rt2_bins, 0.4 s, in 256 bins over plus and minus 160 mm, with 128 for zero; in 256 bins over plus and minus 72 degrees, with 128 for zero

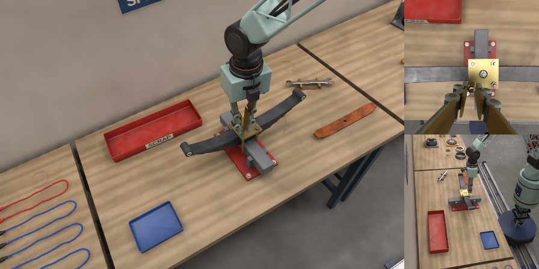R 722 188 208, -1 2 -100, -15 -99 -2, 18. Base. Camera 224 539 960, 57 -23 -79, -48 -87 -9

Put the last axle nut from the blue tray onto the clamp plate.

0 128 126 120 128 128 128 255 128 128 128
